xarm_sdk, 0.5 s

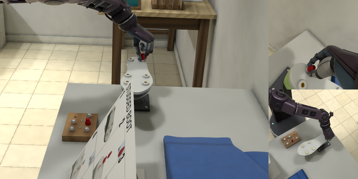R 633 44 967, 0 0 -100, 100 0 0, 0, tips 5 29 105, 20 47 106, 6 37 59, -8 35 53, -18 34 47. Base. Camera 583 -1344 1499, 2 90 -43, 100 0 4
arm.set_servo_cartesian([632.8, 43.6, 967.0, 179.8, 0.0, 90.3])
arm.set_gripper_position(0)
arm.move_thumb(4.7, 29.4, 104.9)
arm.move_index(19.8, 46.6, 106.0)
arm.move_middle(5.8, 37.1, 59.0)
arm.move_ring(-8.1, 34.7, 52.8)
arm.move_little(-18.3, 33.6, 47.3)
base.move(0.0, 0.0, 0.0)

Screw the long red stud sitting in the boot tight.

arm.set_servo_cartesian([632.9, 43.1, 966.5, 179.9, 0.0, 90.2])
arm.move_thumb(17.6, 41.7, 99.6)
arm.move_index(16.1, 34.7, 100.2)
arm.move_middle(5.8, 37.1, 58.6)
arm.move_ring(-8.2, 34.7, 52.4)
arm.move_little(-18.0, 33.6, 46.9)
base.move(-0.2, -0.1, 0.0)
